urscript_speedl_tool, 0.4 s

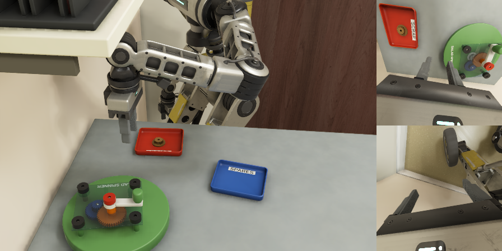R -88 1073 1535, 0 100 0, 45 0 -89, 110. L -135 545 744, 0 100 0, -16 0 -99, 38. Base. Camera 1532, 0 58 82, 100 0 0

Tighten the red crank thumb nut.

halt
